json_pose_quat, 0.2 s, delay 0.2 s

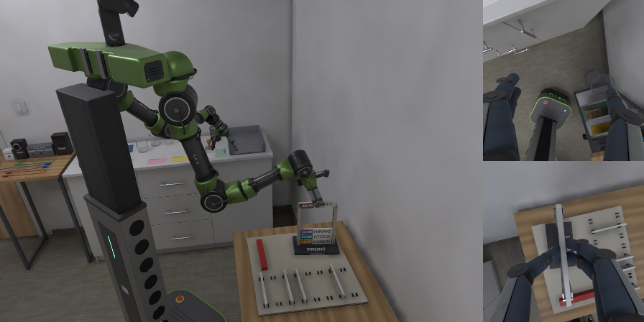R 451 -553 1046, 16 -35 -92, -80 -60 9, 3, tips 0 -11 144, 12 9 146, -12 9 146. L 714 221 972, 7 -1 -100, 39 -92 3, 126, tips 0 75 145, 12 -74 147, -12 -74 147. Base. Camera -591 -1088 1870, 65 59 -47, 64 -76 -6
{"right": {"position": [0.451, -0.553, 1.046], "rotation": [0.126, 0.880, -0.432, 0.151], "gripper": 0.003, "thumb": [0.000, -0.011, 0.144], "index": [0.012, 0.009, 0.146], "middle": [-0.012, 0.009, 0.146]}, "left": {"position": [0.714, 0.221, 0.972], "rotation": [0.009, 0.979, 0.199, 0.032], "gripper": 0.126, "thumb": [0.000, 0.075, 0.145], "index": [0.012, -0.074, 0.147], "middle": [-0.012, -0.074, 0.147]}, "base": [0.000, 0.000, 0.000]}

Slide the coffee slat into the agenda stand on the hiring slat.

{"right": {"position": [0.453, -0.554, 1.004], "rotation": [0.115, 0.885, -0.432, 0.128], "gripper": 0.000, "thumb": [0.000, 0.003, 0.138], "index": [0.012, -0.003, 0.141], "middle": [-0.012, -0.003, 0.141]}, "left": {"position": [0.715, 0.221, 0.971]}}
